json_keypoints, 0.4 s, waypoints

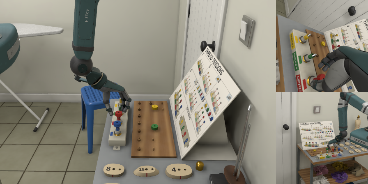R 468 27 77, 8 -21 -97, 94 34 0, 37, tips 16 22 124, 21 74 126, 4 74 125. Camera 329 -836 615, 22 86 -46, 97 -25 0
{"arm": {"points": [458.5, 52.1, 193.7, 440.7, 17.1, 76.8, 494.4, 36.7, 76.7], "thumb": [16.3, 22.0, 124.4], "index": [21.2, 73.9, 125.5], "middle": [4.1, 74.3, 124.9]}}

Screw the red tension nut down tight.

{"arm": {"points": [440.5, 55.5, 186.0, 441.2, -2.0, 76.5, 492.2, 29.3, 76.7], "thumb": [15.4, 19.8, 124.5], "index": [21.2, 73.8, 125.5], "middle": [4.1, 74.4, 124.9]}}
